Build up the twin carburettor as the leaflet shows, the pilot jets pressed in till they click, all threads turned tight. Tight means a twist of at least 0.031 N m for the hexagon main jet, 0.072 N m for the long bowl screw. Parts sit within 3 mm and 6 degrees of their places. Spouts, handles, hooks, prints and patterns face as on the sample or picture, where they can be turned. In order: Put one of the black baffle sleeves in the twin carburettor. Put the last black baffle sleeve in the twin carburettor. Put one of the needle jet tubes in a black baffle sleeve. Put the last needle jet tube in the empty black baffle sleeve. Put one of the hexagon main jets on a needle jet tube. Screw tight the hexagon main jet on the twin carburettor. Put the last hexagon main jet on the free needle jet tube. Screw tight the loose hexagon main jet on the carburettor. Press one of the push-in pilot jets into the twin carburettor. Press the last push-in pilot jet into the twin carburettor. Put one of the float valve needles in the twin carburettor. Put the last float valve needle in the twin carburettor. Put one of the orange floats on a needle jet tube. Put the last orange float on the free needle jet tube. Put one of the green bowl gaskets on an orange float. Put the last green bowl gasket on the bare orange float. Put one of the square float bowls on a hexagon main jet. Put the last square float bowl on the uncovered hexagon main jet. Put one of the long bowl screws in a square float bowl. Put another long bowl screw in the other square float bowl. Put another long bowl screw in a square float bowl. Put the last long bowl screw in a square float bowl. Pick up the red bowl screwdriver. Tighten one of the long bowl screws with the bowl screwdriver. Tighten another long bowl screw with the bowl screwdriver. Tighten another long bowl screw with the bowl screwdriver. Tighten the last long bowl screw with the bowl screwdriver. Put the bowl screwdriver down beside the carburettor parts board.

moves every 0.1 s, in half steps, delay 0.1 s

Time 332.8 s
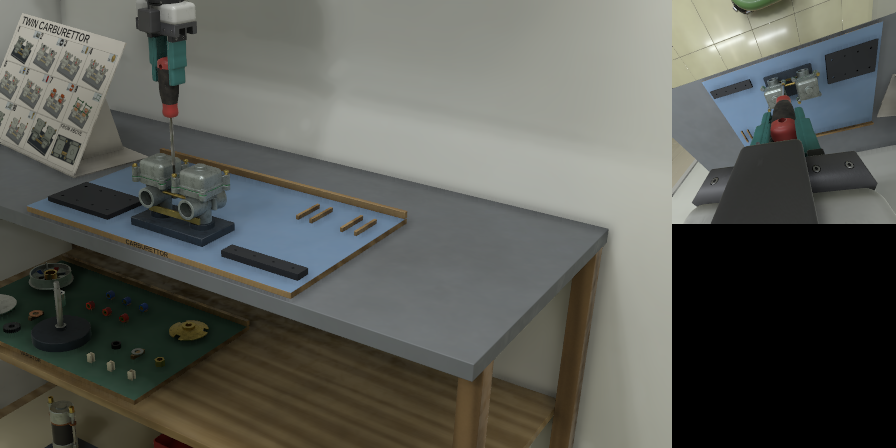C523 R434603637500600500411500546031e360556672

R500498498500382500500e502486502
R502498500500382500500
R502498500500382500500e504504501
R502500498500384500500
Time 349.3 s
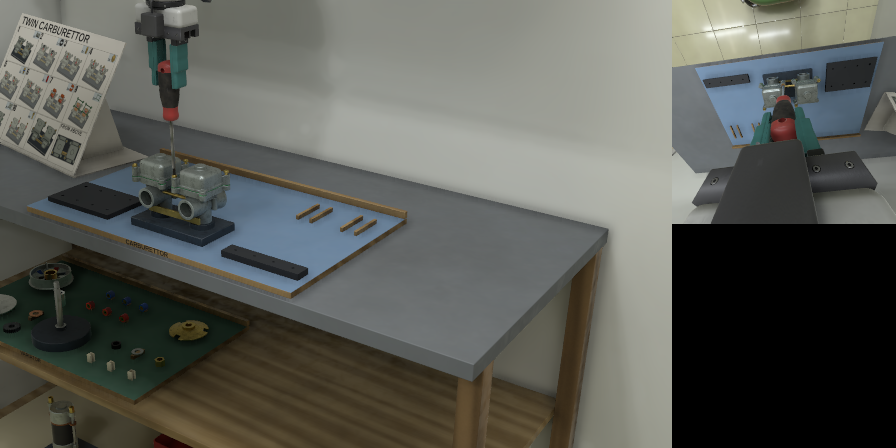C523 R434605637500600500415500553031e359556672

hold
R500500498500498500500
R500496498500494500500
R500492500500494500500
R500488500500496500500
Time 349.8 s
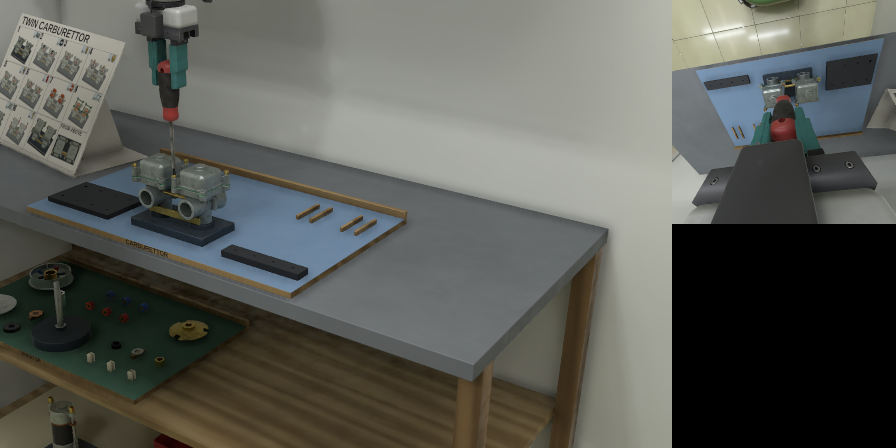C523 R434604637500600500414500551031e360556672

R500482500500492500500
R504476501500480500500e507502504
R508474502500452500500e513506505
R514476503500424500500e519496508
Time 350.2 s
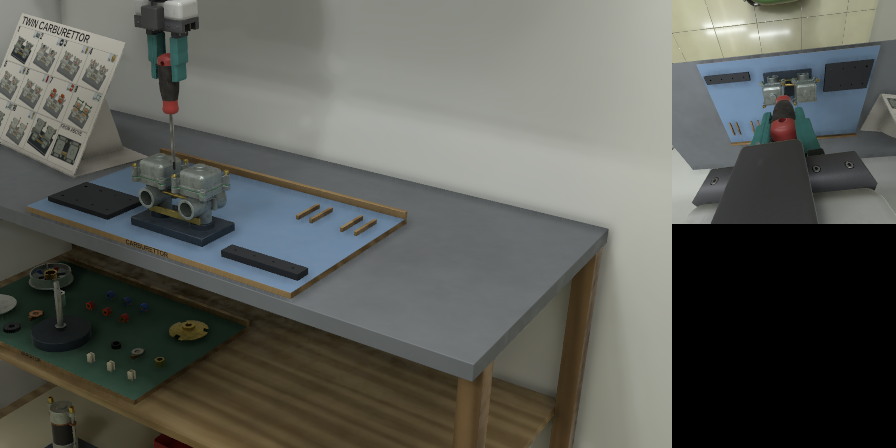C523 R434600637500600500406500535031e361556673

R516482503500408500500e519488508
R518488504500400500500e519490508
R518492504500398500500e521494507
R518496504500398500500e519496506
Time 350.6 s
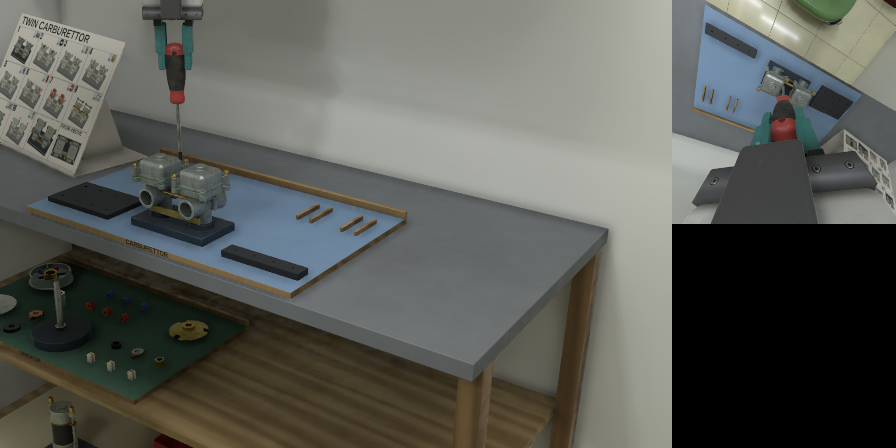C523 R438597638500600500406500466031e365554674

R518498504500398500500e517496506
R518498504500398500500e517496506
R518500504500398500500e517494506
R518500504500398500500
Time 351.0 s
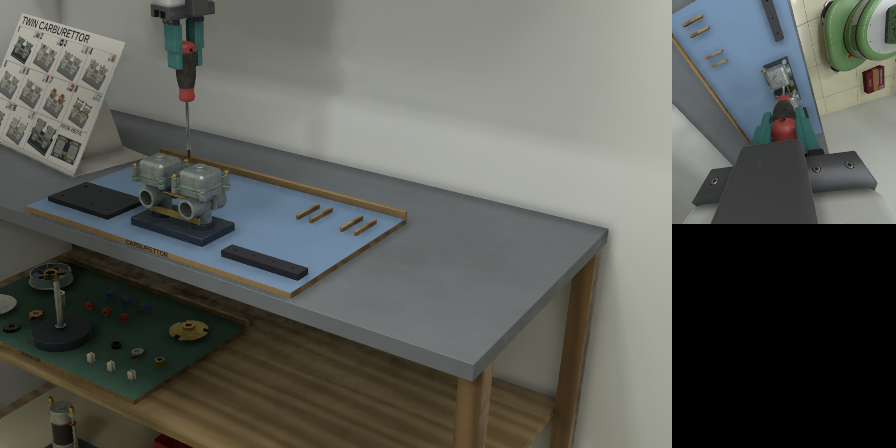C523 R442597639500600500454500411031e369553676

R520498504500398500500
R520498504500398500500
R518500502500398500500
R518500504500398500500e516496503
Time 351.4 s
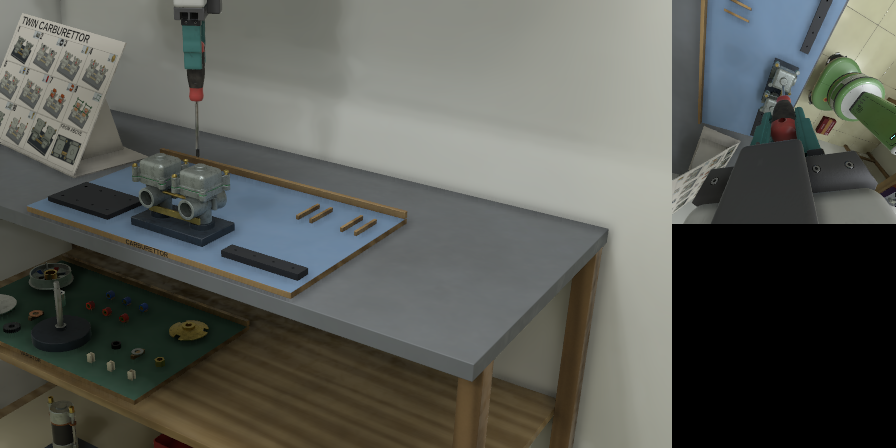C523 R446597640500600500526500404031e373553677

R518500504500398500500e516494503
R518500504500398500500e516498503
R518500504500396500500e516490503
R518498504500396498500e509478504
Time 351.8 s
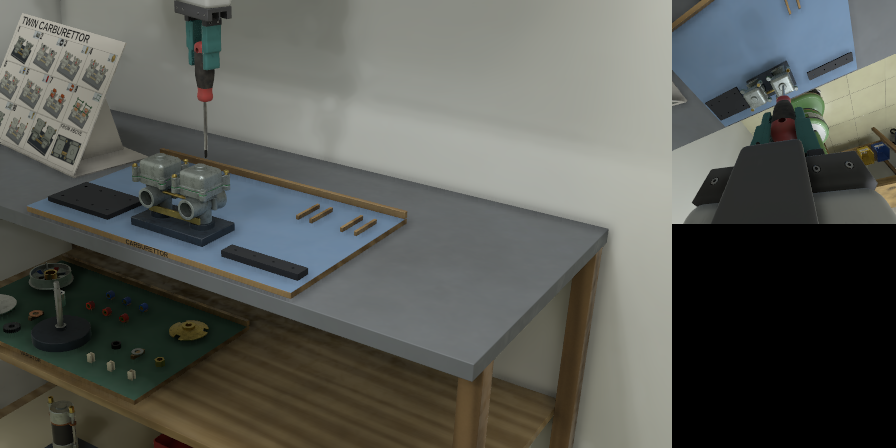C523 R450597641500600500585500447031e377551677

R518500504500398498500e516482501
R518500504500398500500e516494503
R518502504500398500500e518502502
R516504503500400500500e516502501
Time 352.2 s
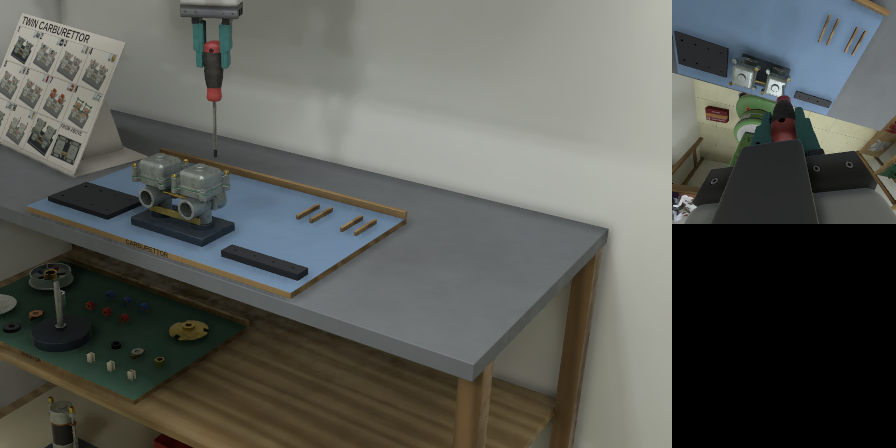C523 R453597642500600500600500510031e380549678

R516506503500412500500e516500501
R514508503500428500500
R508510502500454498500
R502508500500478498500
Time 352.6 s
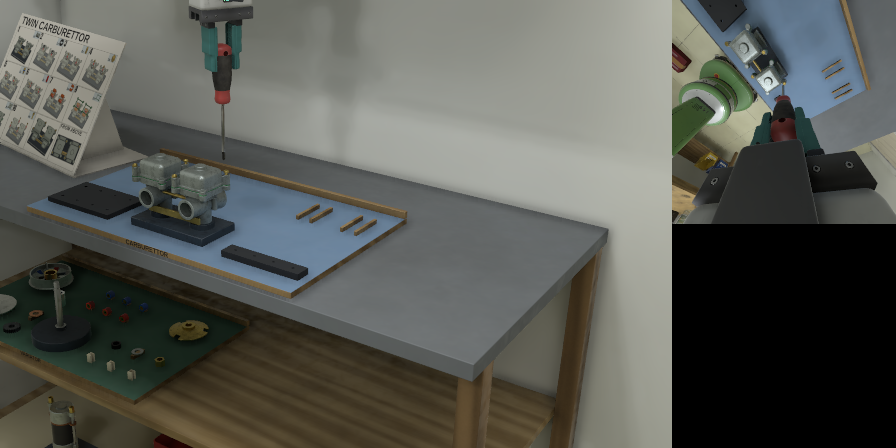C523 R456599642500600500577500564031e382550678

R500504500500494500500
hold
hold
hold
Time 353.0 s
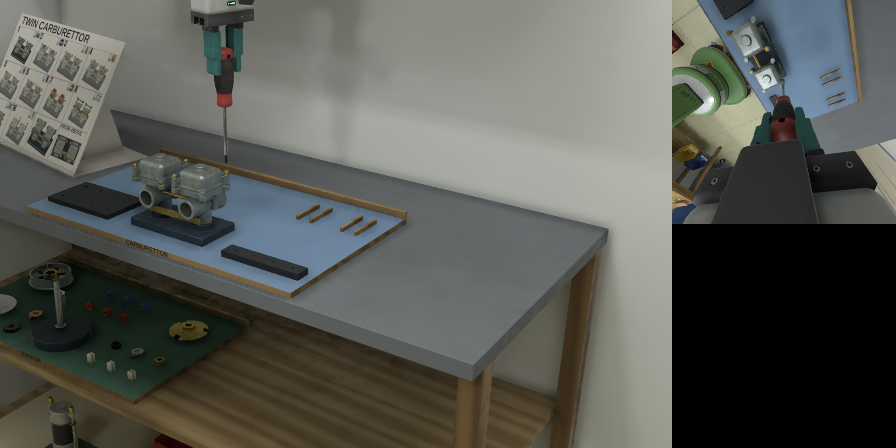C523 R456600642500600500574500567031e382551678

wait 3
R500506498
R500510498
R500512498
R500510500
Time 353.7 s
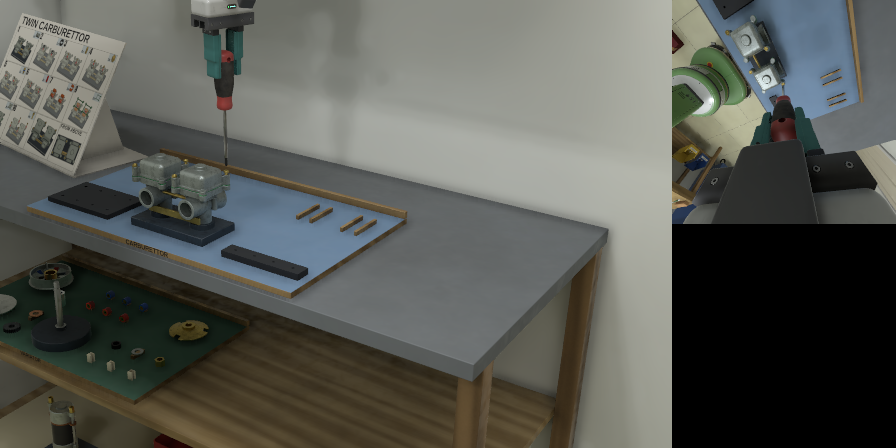C523 R456602642500600500574500567031e382552678

R500508500
R500508500
R500506500
R500506500
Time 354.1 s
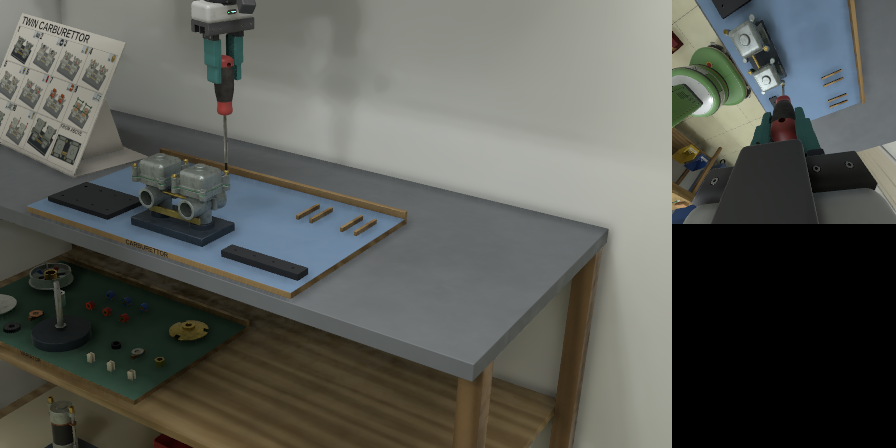C523 R456604642500600500574500567031e382553678

R500504500
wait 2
R500504500500548500500
R500504500500596500500e498490502
R500504500500618500500
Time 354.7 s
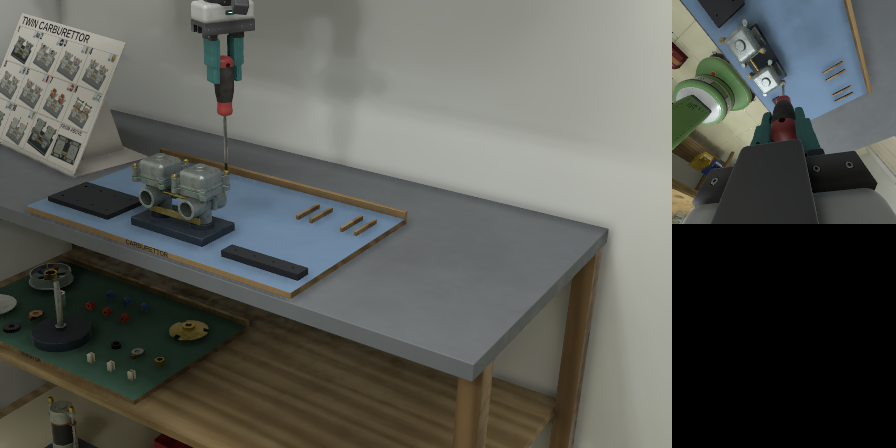C523 R456604642500600500592500540031e382553678

R500504498502620500500
R500504498502620500500e504490501
R500504498500620500500
R500502498500622500500
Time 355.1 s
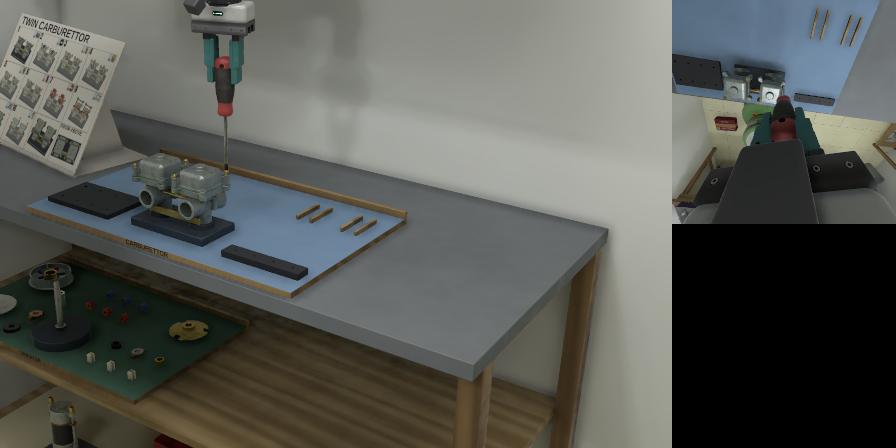C523 R456604642500600500584499446031e382551678

R500502498502620500500e504492501
R500502498502620500500
R498502500500620500500e500488500
R498502500500620500500
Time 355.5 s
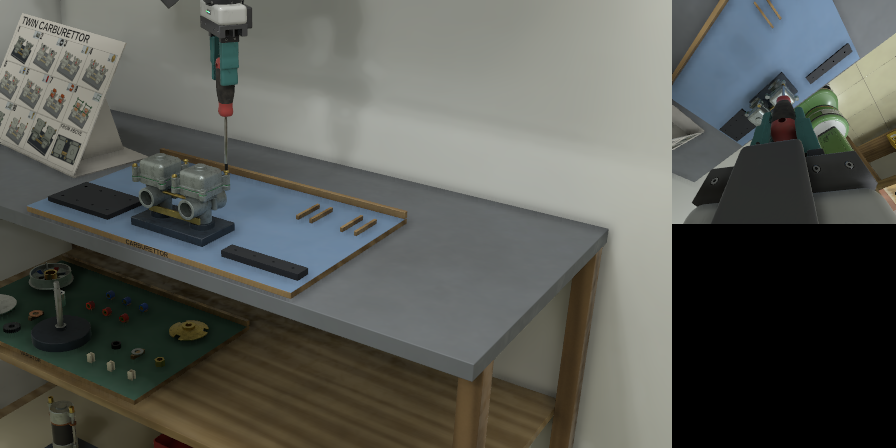C523 R456604642500600500513499401031e382549678

R498502498502620500500
R498502498502620500500e502494500
R498502500500620500500
R498502502500620500500e498490500
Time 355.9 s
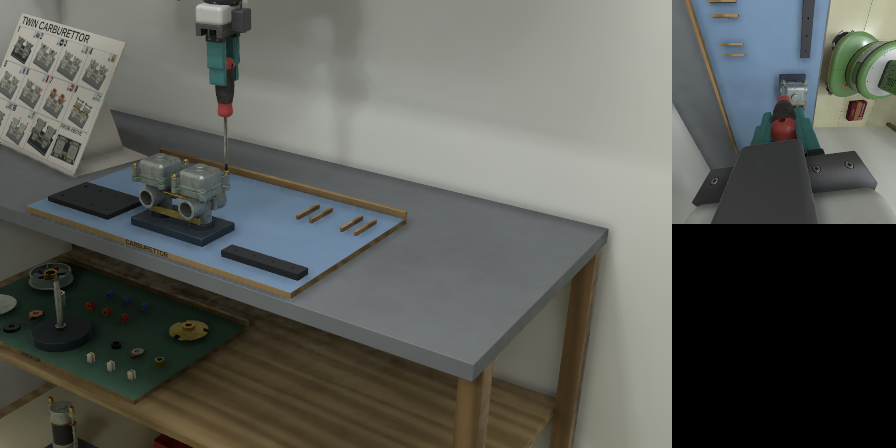C523 R456604641500600500441500419031e382548678

R498502500500620500500
R498502500502620500500
R498502500502622500500e500496500
R500502502500622500500
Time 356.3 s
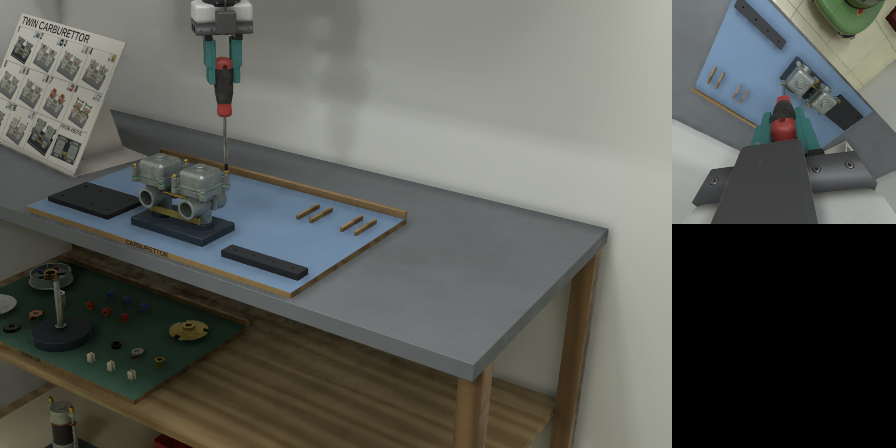C523 R456604641500600500400500493031e382547678

R500502502500620500500
R500502502500618500500e500496500
R500502502500620500500
R500502502500620500500e500494500
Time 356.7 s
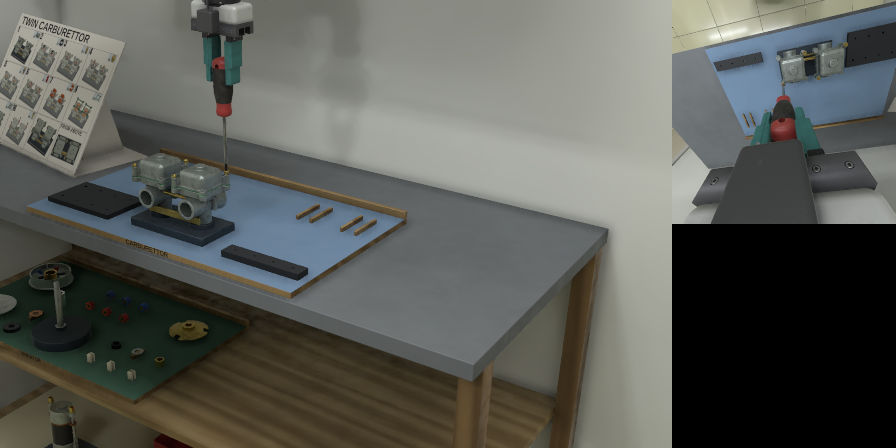C523 R456604642500600500431500572031e381546678

R500500500502612500500
R500496500502572500500
R500490500500520500500e500508500
R500490500500456500500
